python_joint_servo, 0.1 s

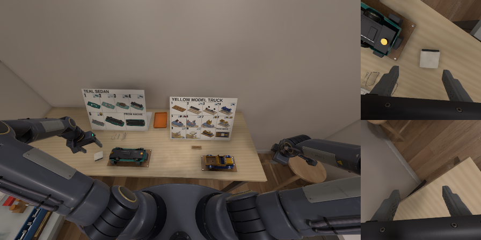R joints 75 20 36 118 110 -27 -42, 335 -506 933, 22 -24 -94, -78 54 -32, 72. L joints 52 26 9 98 -24 44 -3, 355 512 925, 2 -1 -100, -43 90 -2, 74. Torso joints 574. Base. Camera 47 2 1582, 63 2 -78, 3 -100 0
right.servo_j([1.316, 0.351, 0.621, 2.055, 1.916, -0.467, -0.736])
right.gripper.move(0.072)
left.servo_j([0.899, 0.456, 0.155, 1.711, -0.425, 0.766, -0.048])
left.gripper.move(0.074)
torso.move(0.574)
base.move(0.000, 0.000, 0.000)

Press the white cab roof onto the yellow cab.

right.servo_j([1.316, 0.351, 0.621, 2.055, 1.915, -0.467, -0.734])
left.servo_j([0.916, 0.588, 0.116, 1.622, -0.449, 0.719, -0.055])
